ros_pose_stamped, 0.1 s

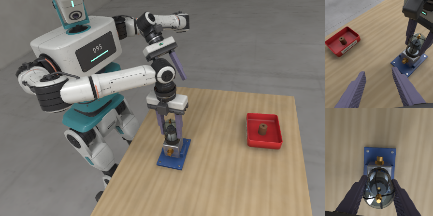R 528 -97 117, 0 0 -100, 99 13 0, 53. L 463 78 219, 60 -24 -77, -37 -93 0, 58. Base. Camera 875 -568 713, -48 61 -63, 84 53 -13
right_pose: {position: {x: 0.5281, y: -0.0971, z: 0.1172}, orientation: {x: -0.658, y: -0.753, z: 0.002, w: 0.001}}
right_gripper: {position: 0.0527}
left_pose: {position: {x: 0.4635, y: 0.0783, z: 0.2193}, orientation: {x: 0.923, y: -0.177, z: 0.335, w: 0.065}}
left_gripper: {position: 0.0584}
base: {forward: 0.0000, left: 0.0000, turn_left: 0.000}

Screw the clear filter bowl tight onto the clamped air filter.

right_pose: {position: {x: 0.5281, y: -0.0972, z: 0.1173}, orientation: {x: -0.808, y: -0.589, z: 0.001, w: 0.002}}
right_gripper: {position: 0.0400}
left_pose: {position: {x: 0.4637, y: 0.0785, z: 0.2190}, orientation: {x: 0.923, y: -0.177, z: 0.335, w: 0.065}}
base: {forward: -0.0001, left: 0.0000, turn_left: 0.000}
